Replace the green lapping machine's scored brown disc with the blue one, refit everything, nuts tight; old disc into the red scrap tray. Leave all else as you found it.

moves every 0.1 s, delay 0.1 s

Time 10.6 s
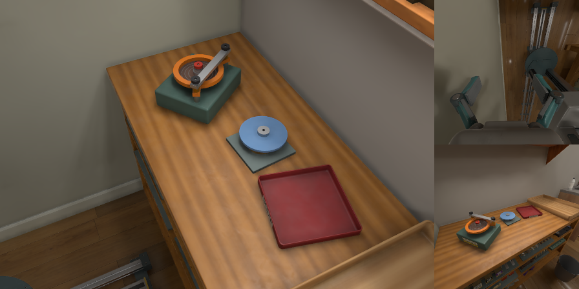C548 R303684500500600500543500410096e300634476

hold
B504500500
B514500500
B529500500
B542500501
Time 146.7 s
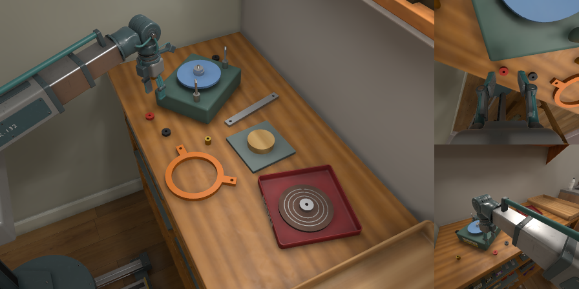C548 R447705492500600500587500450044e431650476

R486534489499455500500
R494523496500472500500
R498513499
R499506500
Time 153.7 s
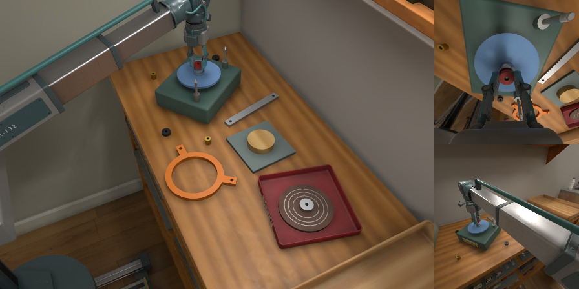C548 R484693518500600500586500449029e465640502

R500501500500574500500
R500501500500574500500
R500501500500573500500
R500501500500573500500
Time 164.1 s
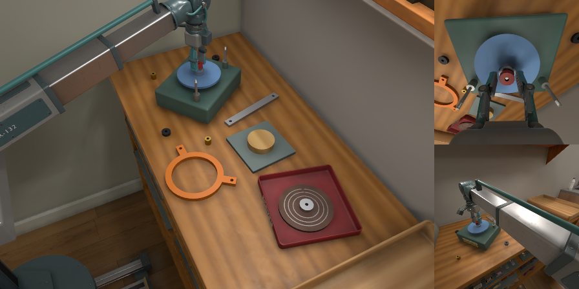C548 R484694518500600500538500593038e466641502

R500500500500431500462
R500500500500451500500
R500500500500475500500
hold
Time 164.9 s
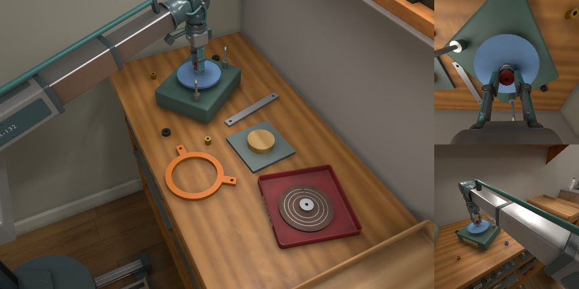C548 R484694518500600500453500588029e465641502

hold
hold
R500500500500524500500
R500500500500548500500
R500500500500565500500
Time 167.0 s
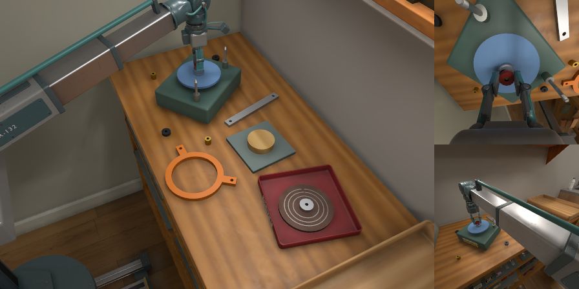C548 R484694518500600500516500401029e466641502

R500500500500568500500
R500500500500558500500
R500500500500546500500
R500500500500536500500
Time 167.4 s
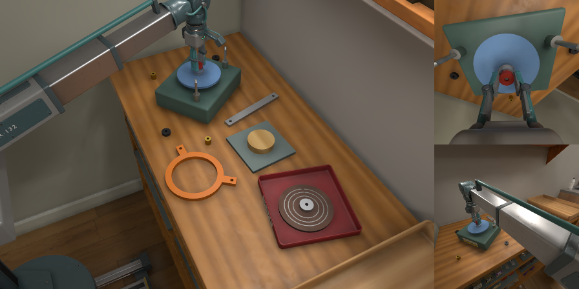C548 R484694518500600500434500425029e465641502

R500500500500533500500
R500500500500532500500
R500500500500532500500
R500500501500532500500
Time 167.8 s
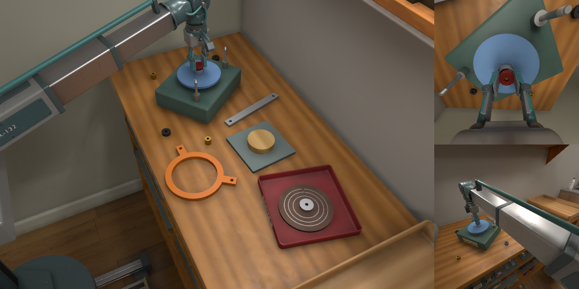C548 R484694518500600500411500454029e465641502

R500500501500532500500
R500500501500532500500
R500500500500532500500
R500500500500533500500
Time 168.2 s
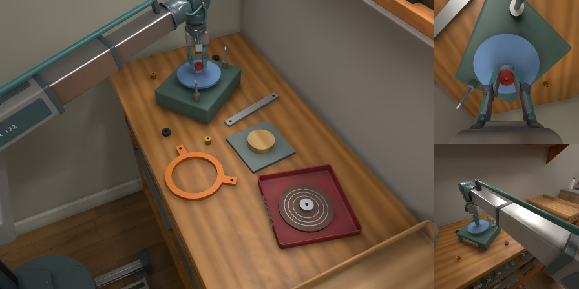C548 R484694518500600500401500490029e465641502

R500500500500532500500
R500500500500496500500
hold
hold
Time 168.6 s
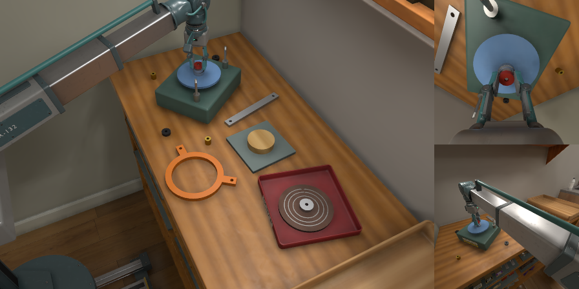C548 R484694518500600500402500519029e465641502

hold
hold
R500499500500498500512
hold
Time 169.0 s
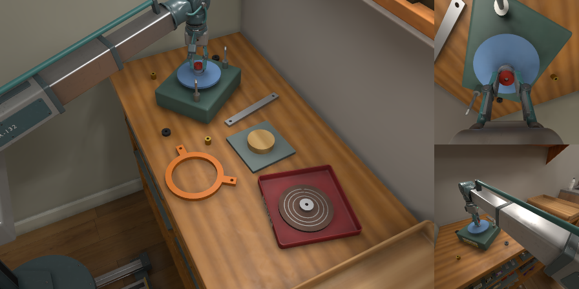C548 R484694518500600500400500506029e465641502

hold
hold
hold
hold
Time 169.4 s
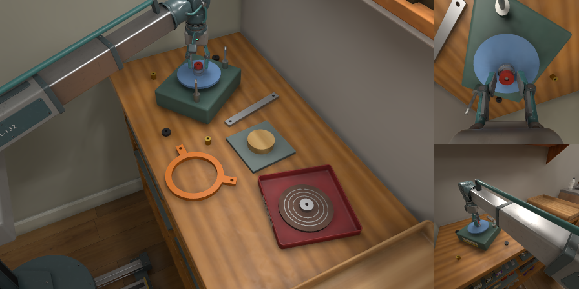C548 R484694518500600500400500505041e465641502

R500491500
R500481499500499500515
R501474494500496500500
R502474486500490500500
R504478473500480500500
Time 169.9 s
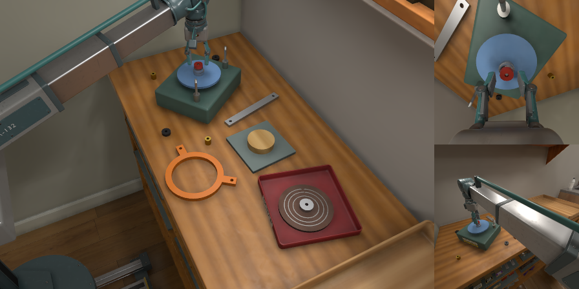C548 R484689518500600500400500503048e466636502

R506482463500469500500
R506487455500456500500
R507491451500447500500
R507496450500440500500
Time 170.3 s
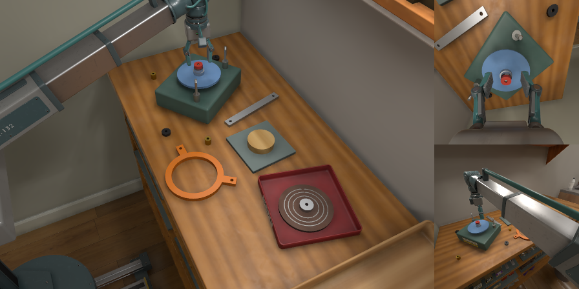C548 R486681506500600500405500470056e467630491

R508499449500436500500
R508502449499434500500
R508504449499434500500
R507507450499434500500
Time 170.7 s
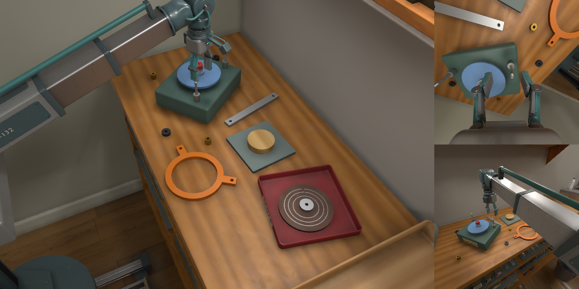C548 R488681488500600500452501412056e468630475

R507510450500435500500
R507513451500434500500
R507516452500434500500
R507520454499434500500
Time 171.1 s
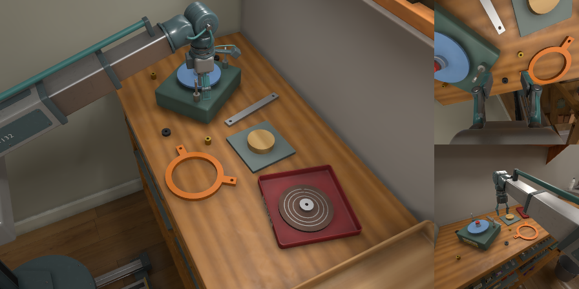C548 R491684470500600501529501404056e469633458

R507524455499435500500
R506528458499435500500
R506531461500434500500
R505536465500434500500
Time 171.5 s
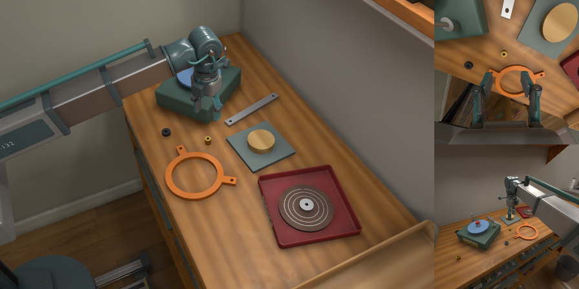C548 R493692454500600500589500454056e471640445

R504540470500434500500
R503541478500437499500
R502539485500441499500
R501533491500451500500
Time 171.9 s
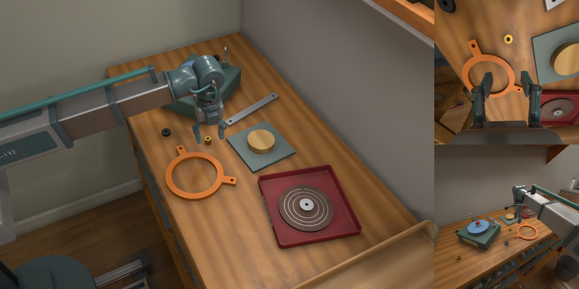C548 R495706443500600500595500532056e471652435

R501527495500461500500
R501519498500474500500
R500514499500485499500
R500508499500493500500
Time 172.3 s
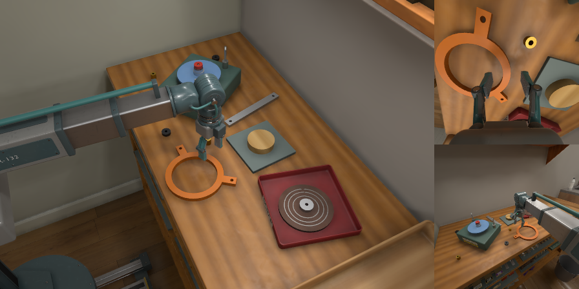C548 R495716440500600500566500575056e472660432

R500505500
hold
hold
hold
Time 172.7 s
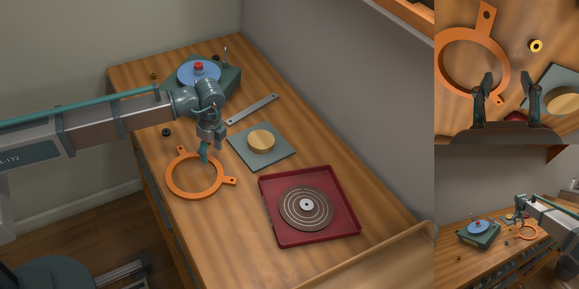C548 R495718440500600500561500579056e472663432

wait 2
R499511500
R499519500500501499500
R499520500
R500512500500501500460
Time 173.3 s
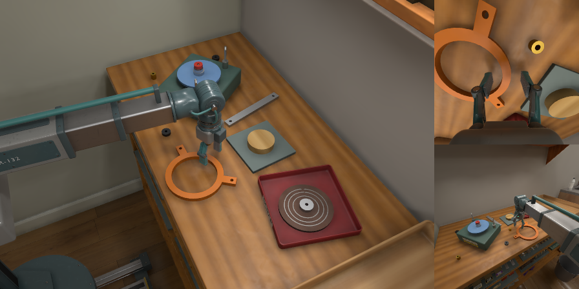C548 R495722440500600500562500579056e471665432

R500505500500500500460
R500502500500500500460
hold
R500500500500500500460
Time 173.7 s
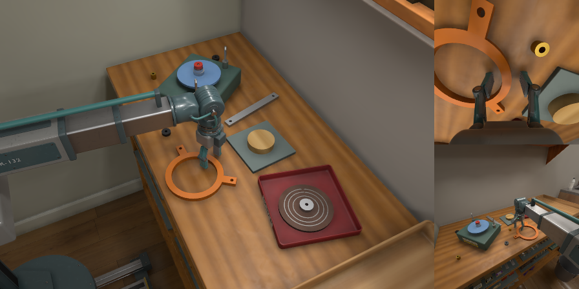C548 R495725440500600500562500578048e471668432

R500500500500500500464
hold
hold
hold
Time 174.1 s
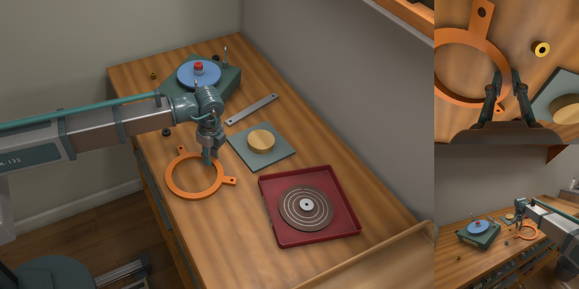C548 R495725440500600500562500578020e471668432

hold
R500494500
R500486500500501500500
R500469501500503500500
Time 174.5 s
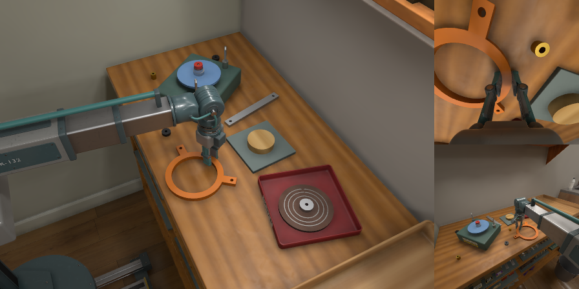C548 R495724440500600500562500578019e471668432

R500453504499507500500
R501439511499515500500
R502433518500522500500
R502433527500527501500
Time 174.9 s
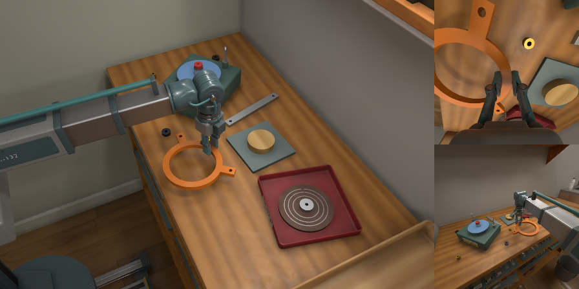C548 R495710442501600500569500573019e471655434

R503436535500530501500
R503442544500532501500
R504448551500532500500
R505456558500532500500
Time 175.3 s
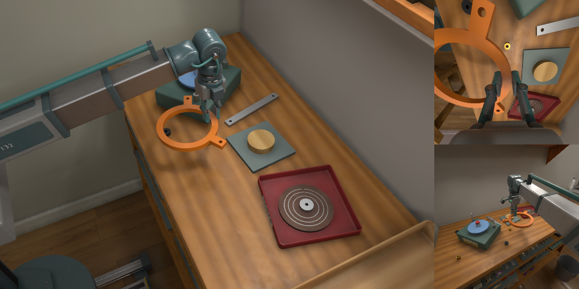C548 R496687453500600500590500544019e473635444

R506463563500532500500
R506473567500532500500
R505480570500532500500
R505490572501532500500
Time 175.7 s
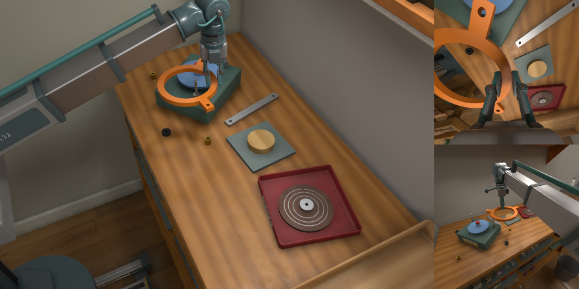C548 R499672478501600500600499501019e477621469

R506499571501532501500
R506512564501529501500
R505522554500525500500
R502526535500517500500
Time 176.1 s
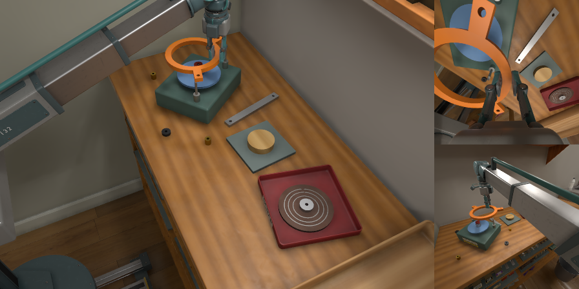C548 R500672500500600500595500467019e480621486

R501525519501510500500
R500518506
R500511501
R500505500
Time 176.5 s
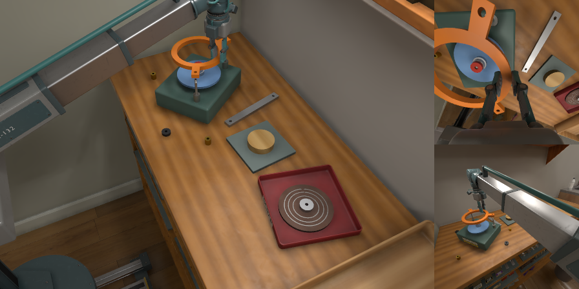C548 R501681509501600500588499452019e481629495

hold
hold
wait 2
R499500500
R499502500
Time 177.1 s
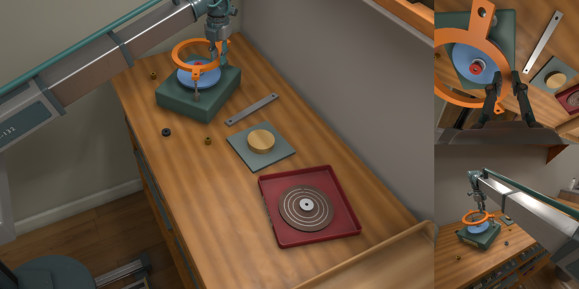C548 R501682509501600500588499452019e481630495

R499503500
R500504500
R500504500
R500504500
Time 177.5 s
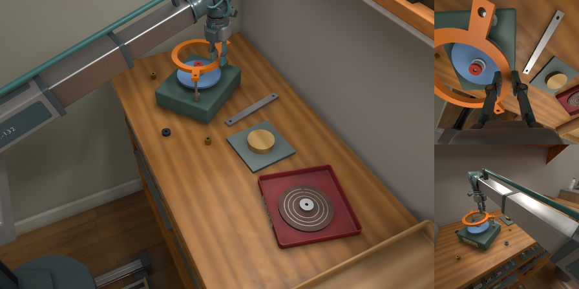C548 R501684509501600500588499452019e481632495

R500504500
R500504500
R500505500
R500505500
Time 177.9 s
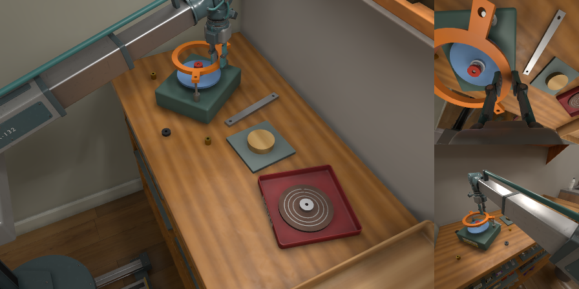C548 R501685509501600500588499452019e481633495

R500506500
R501506500
R500504500
R499501499
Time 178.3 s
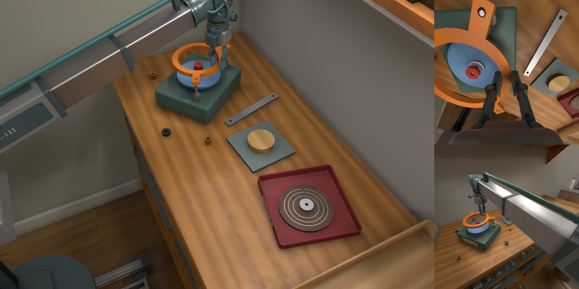C548 R501687509501600501588500453019e481635494

R499500499
R499500500499500501500
R499500501
R500502501
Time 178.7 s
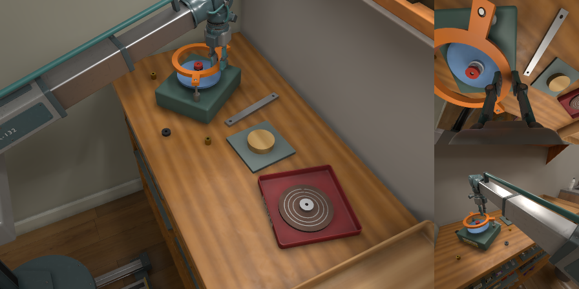C548 R501687509501600500588499453019e481635494

R500504500
R501506500
R500506499
R500506500
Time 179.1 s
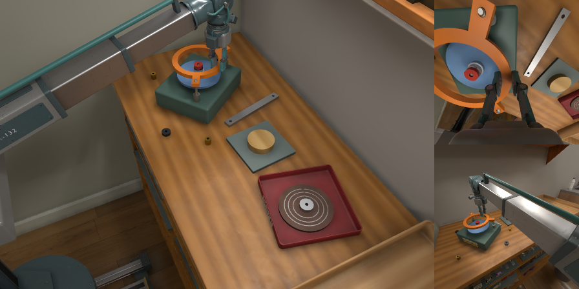C548 R501689509500600500588500452019e481637495

R500506500
R500506500
R500506500
R500506500
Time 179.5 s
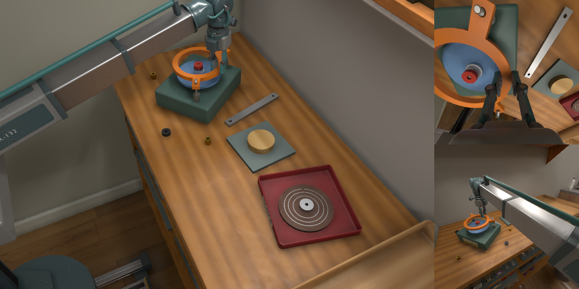C548 R501691509500600500588500452019e481638495

R500506500
R500507500
R500507500
R500506500
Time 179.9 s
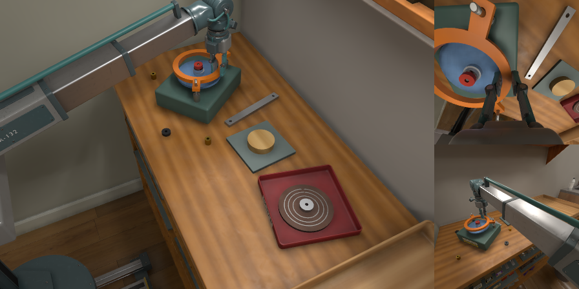C548 R501694509500600500588500452019e481640495

R500506500
R499506500
R499506500
R500506500
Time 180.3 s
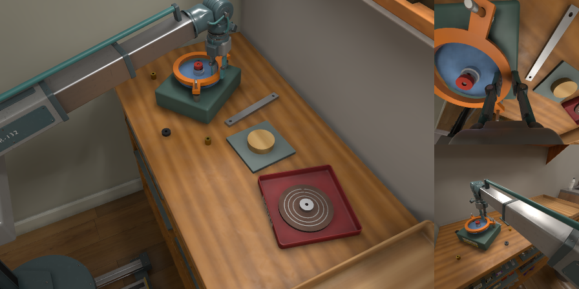C548 R501696509500600500588500452019e481643495

R500506500
R500506500
R500505500
hold
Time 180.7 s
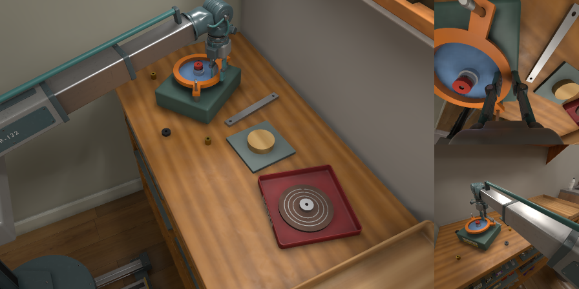C548 R501699509500600500588500452019e481645495

hold
hold
R500501500500500500512
hold
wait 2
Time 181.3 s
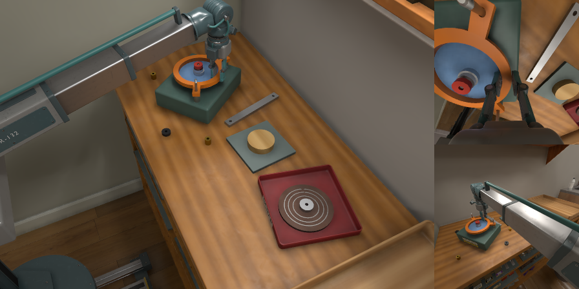C548 R501699509500600500588500453024e481645495

hold
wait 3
R500490500
R498479501500500500506
R490467506
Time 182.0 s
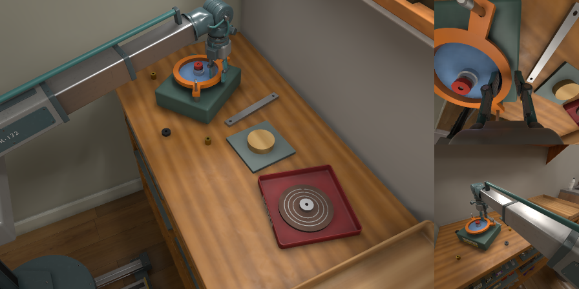C548 R501699509500600500588500452032e481645495

R478463512
R461468521
R447478528
R439490532
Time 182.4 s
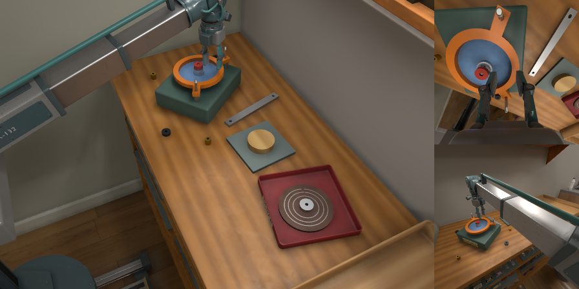C548 R495687513500600500588500453038e475634498

R437499534
R437507534
R437513534
R439520533
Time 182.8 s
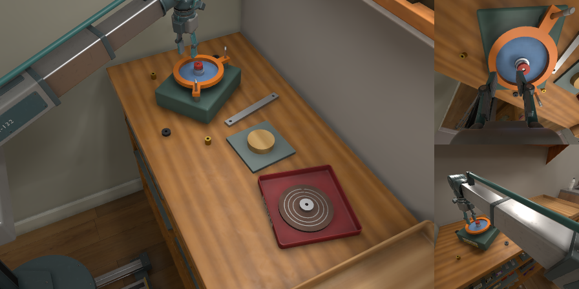C548 R473685525500600500588499452038e455633508

R441527532
R445536530
R450543527
R461548521
